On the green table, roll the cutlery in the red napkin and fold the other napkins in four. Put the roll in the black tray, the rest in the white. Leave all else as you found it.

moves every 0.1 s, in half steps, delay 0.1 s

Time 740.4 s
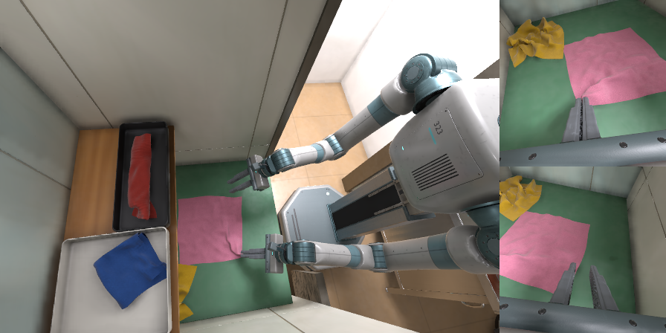C565 R507741333435575486480500598029e620726378 L521755268433574503505500600002e648729263

L502498500500500500500
hold
hold
R512512489500502500500
R520528479500506500500
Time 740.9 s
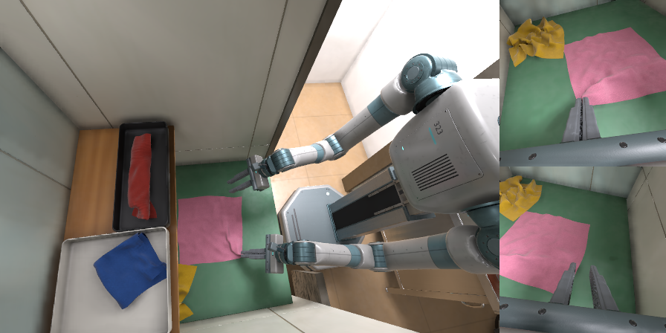C565 R507741333435574486480500598029e620726378 L521755268433574503505500600002e648728264

R529540471500508500500
R529542471502510502500
R527540474500510502500
R524538477500508500500
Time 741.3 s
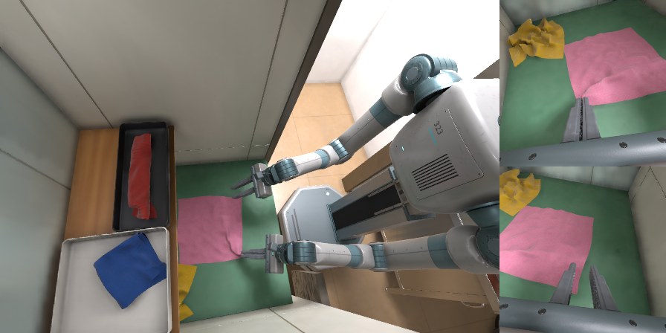C565 R511749328434574490485500599029e625727373 L521755268433574503505500600002e648728264

R519538484500506500500
R514536487
R511534494
R507530496
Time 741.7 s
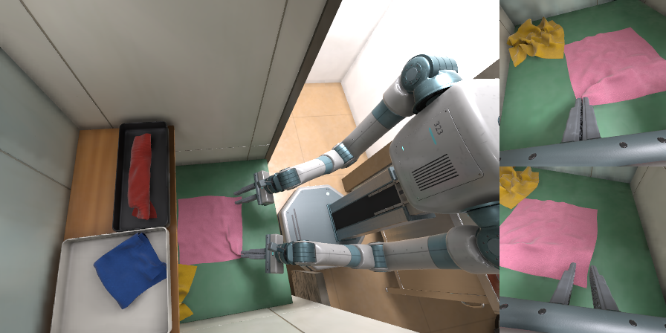C565 R514756325434574492488500599029e631727369 L521755268433574503505500600002e648728264

R506518499
R504508499
hold
hold
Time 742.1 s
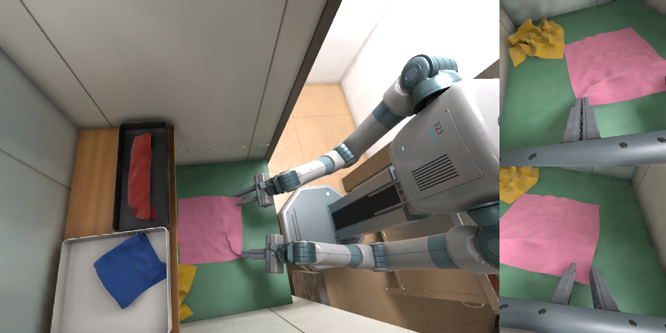C565 R515759324434574492488500599029e632728369 L521755268433574503505500600002e648728264

R503498493
R502498489
R502498489
hold
hold
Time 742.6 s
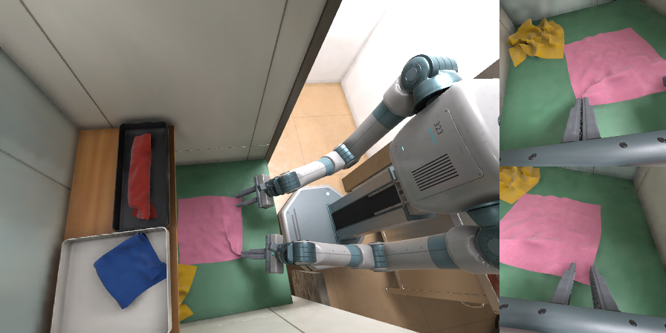C565 R515759323434574492488500599029e632727368 L521755268433574503505500600002e648728264

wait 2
R502502502
R502508502500500500493
R502508500
R502504498500500500494
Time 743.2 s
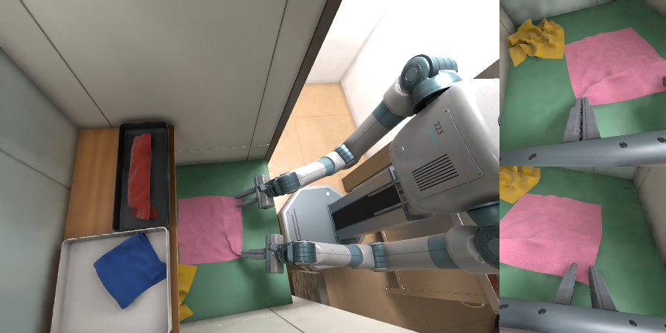C565 R515760323434574492488500599022e632727368 L521755268433574503505500600002e648728264

R503502495
R503504495500500500494
hold
R504504497500500500497
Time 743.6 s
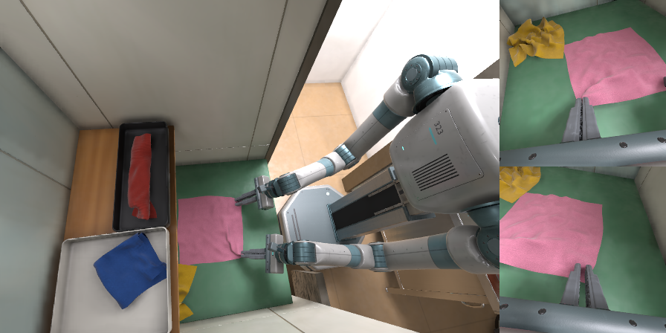C565 R515760322433574492488500599010e632727368 L521755268433574503505500600002e648728264

R503504495
R503504495500500498495
hold
R504504497
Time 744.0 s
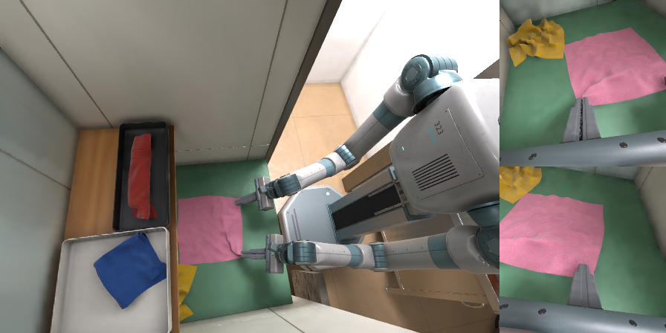C565 R515760321433574492488500599000e633727367 L521755268433574503505500600002e648728264

hold
hold
hold
R502498502
R502492502500500500514
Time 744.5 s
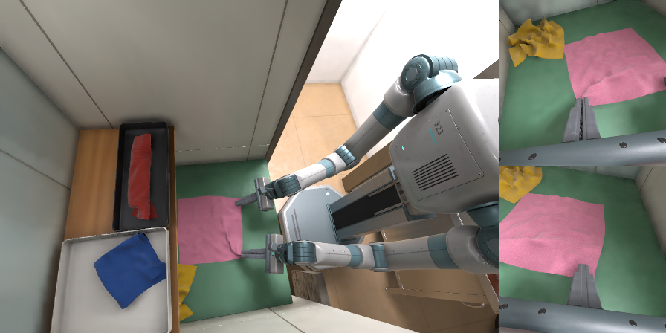C565 R515760321433574492488500599000e632727367 L521755268433574503505500600002e648728264

R501492504
R501492504500500500527
R501496506
R501496506
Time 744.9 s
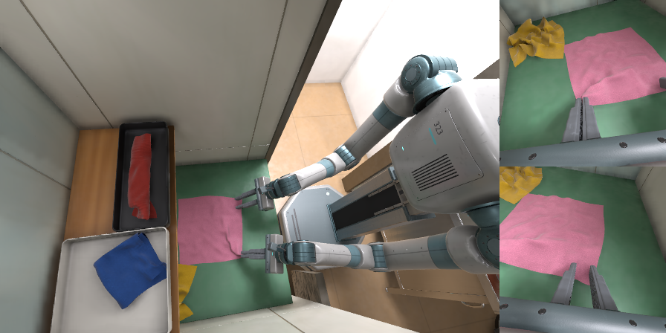C565 R515760321433574492488500599029e632727367 L521755268433574503505500600002e648729264

R501498506
hold
hold
hold
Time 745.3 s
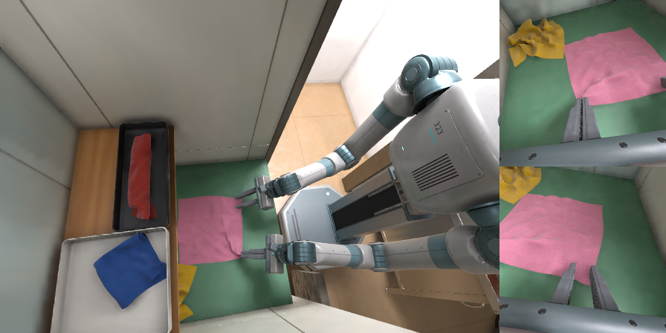C565 R515759322434574492488500599029e632727367 L521755268433574503505500600002e648728264

hold
R502504500
R502508500
R502512500
R500512502500500500493
R502510502
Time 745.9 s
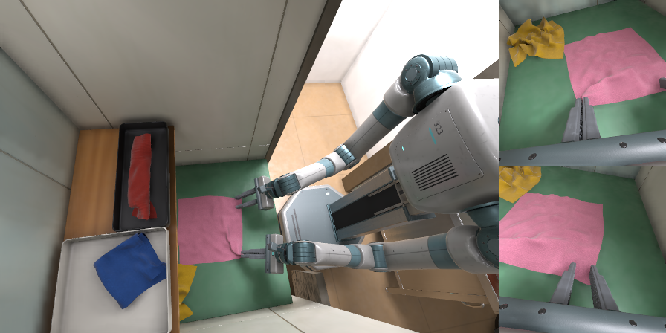C565 R515760321433574492488500599029e633727367 L521755268433574503505500600002e648728264

R502508502500500498492
R502506502
R503506504500500498492
R503504504
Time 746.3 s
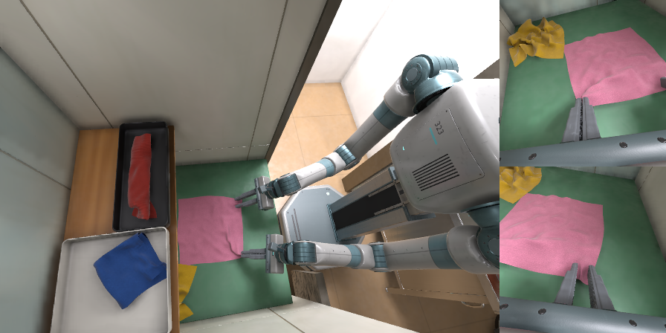C565 R515760321433574492488500599021e633727367 L521755268433574503505500600002e648728264

R503504504500500498495
hold
R502504502502500500495
R502502502502500500500
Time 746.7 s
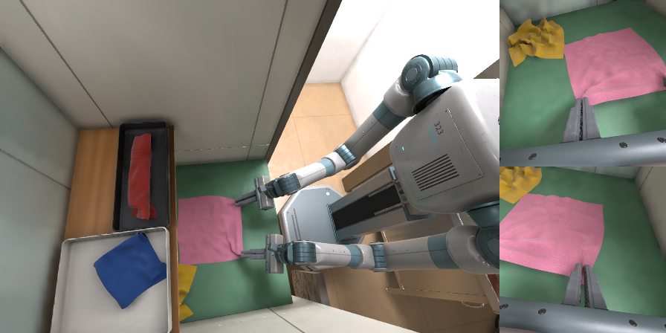C565 R515760321433574491488500599007e633727368 L521755268433574503505500600002e648728264

hold
hold
R505476503500500500500 L502480500
R505448503500500502500 L502460502501500504500
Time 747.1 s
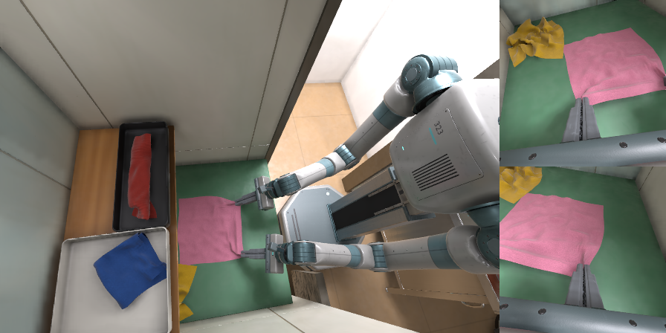C565 R515760321433574492488500599002e633727367 L521755268433574504505500600002e648728264

R507426503499500504500 L505444503
R507420505 L507438505499500506500
R509416504499502506500 L507430505500498508500
R507414505500502508500 L507424505500498510500
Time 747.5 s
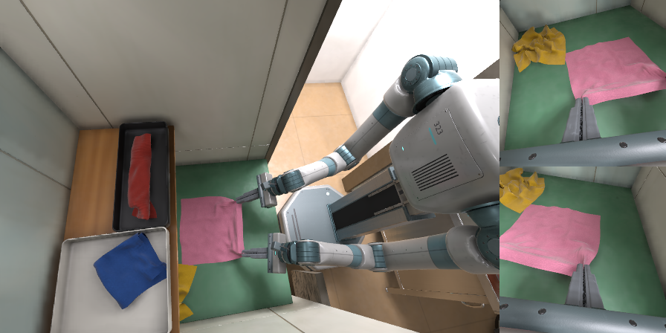C565 R516750321432573491487500599002e632727366 L522747269431573504505500600002e647728264

R509412504498500511500 L507418505500500510500
R509412504499500513500 L509414504500500510500
R511410506499500513500 L509414504500500510500
R511410506499500513500e486496493 L511414504501500512500
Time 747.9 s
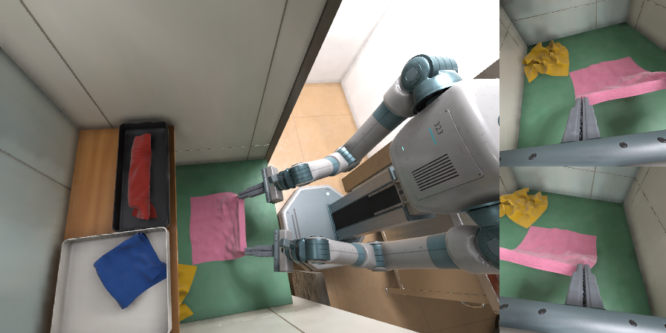C565 R517734322428569491487500599002e632727365 L523732269427568504505500600002e646728265

R511410504498500511500e482496494 L509414504501500512500
R509412504500500510500e476494495 L509412504501500512500
R509412506500500510500e461494510 L509412504500500510500
R509410506499500513500e452494516 L509412504500500510500
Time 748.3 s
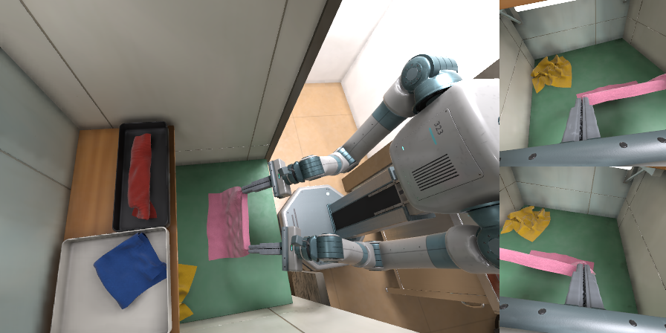C565 R519718323423563490487500599002e630726363 L524717270422563504505500600002e643728265

R511410506499500513500e455494508 L509412506500500510500
R511412506498500511500e463490489 L509412506499500513500
R511412506498502511500e465486479 L511412504501500512500
R511416504498502511500e455486489 L511418502501500512500
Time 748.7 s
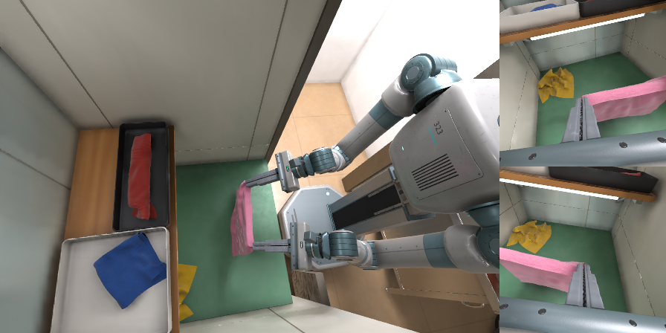C565 R520702324419558489487500599002e622725364 L526701271418558504505500600002e636726266

R509442502e461490500 L509442502
R505470503
hold
hold
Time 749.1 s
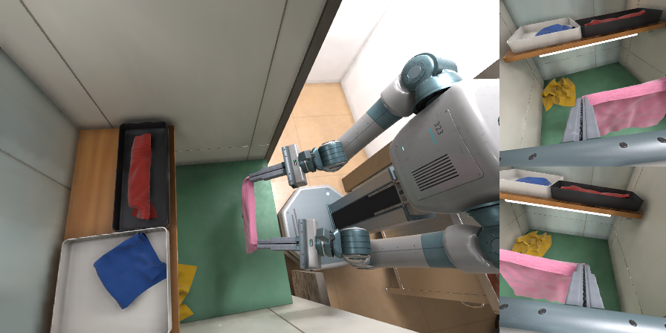C565 R522691324416554490488500599002e616723363 L527690271415553504505500600002e630725266

hold
hold
hold
hold
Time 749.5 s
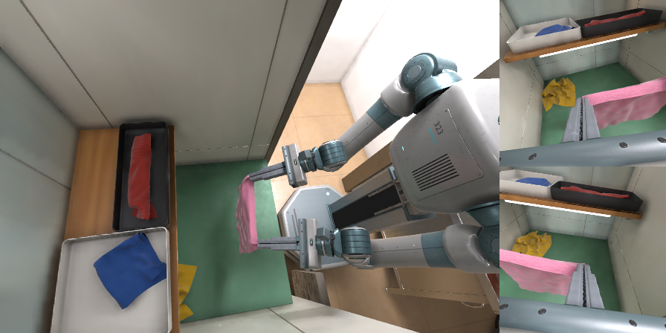C565 R522691324416554490488500599002e616723363 L527690271415553504505500600002e630725267

hold
hold
hold
hold
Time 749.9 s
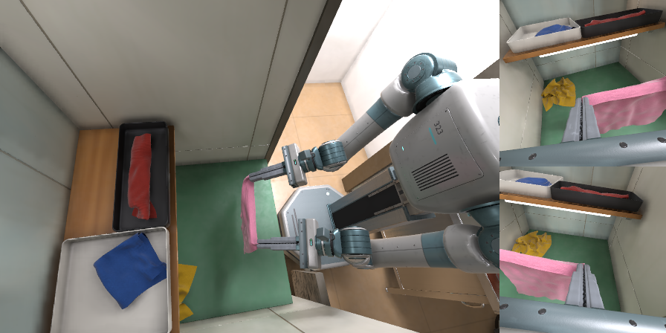C565 R522691324416554490488500599002e616723363 L527690271415553504505500600002e630725266

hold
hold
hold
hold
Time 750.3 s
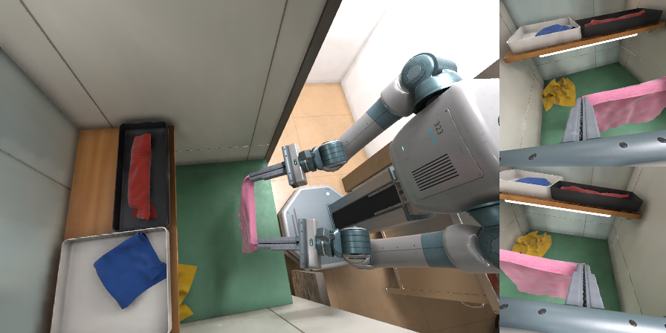C565 R522691324416554490488500599002e616723363 L527690271415553504505500600002e630725266

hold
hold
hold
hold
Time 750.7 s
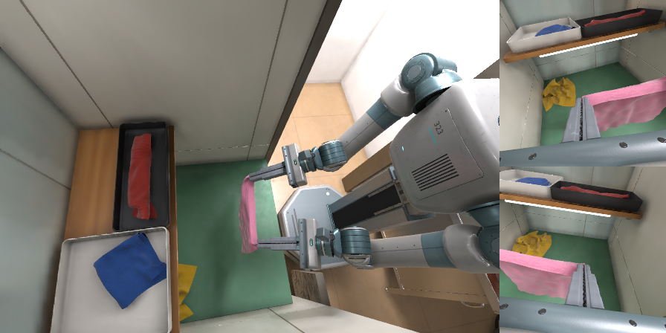C565 R522691324416554490488500599002e616723363 L527690271415553504505500600002e630725266

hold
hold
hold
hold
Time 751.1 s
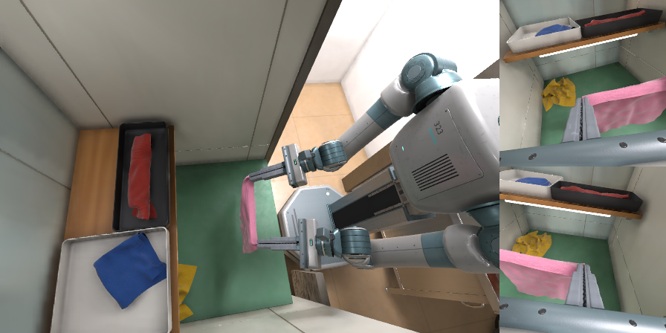C565 R522691324416554490488500599002e616723363 L527690271415553504505500600002e630725266

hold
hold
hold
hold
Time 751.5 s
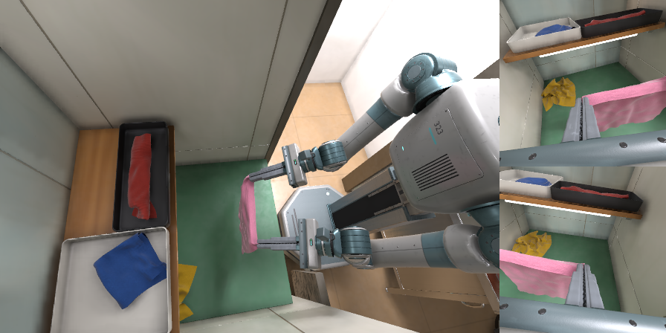C565 R522691324416554490488500599002e616723363 L527690271415553504505500600002e630725266

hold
R494516501 L500514498
R488532501502500500500 L498532498500500498500
R482544500502500498500 L495544497
R480546500 L491546498500500498500
R475546499499500496500 L483544495499498496500e517504505
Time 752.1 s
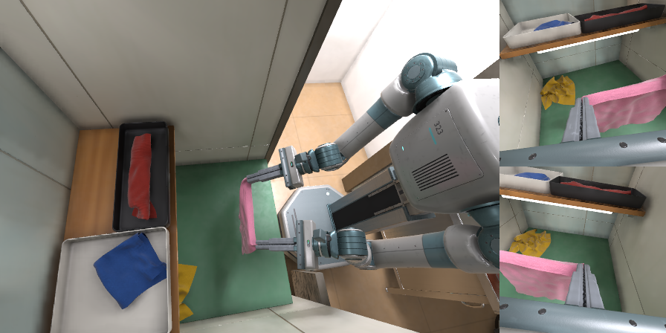C565 R520695324417554490488500599002e617724365 L526695271416554504505500600002e634726266

R469546498501500496500 L474546495499498494500e505500503
R463544498501500494500 L466544495499498494500e492498502
R458544497501500494500 L460544494499500494500e487498497
R456544497501500494500 L458542495499500494500
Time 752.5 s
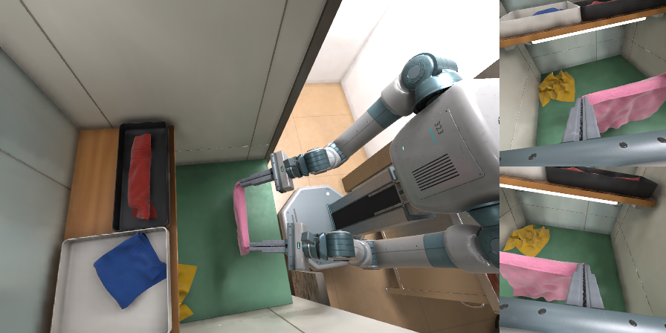C565 R514704323418557490488500599002e618724367 L522704270418557504505500600002e636726266

R458544497501500494500 L458542495499500494500
R458544497501500494500 L460542494499500494500
R458542497501500494500 L460544492499500494500
R458542497501500494500 L458542493499500494500
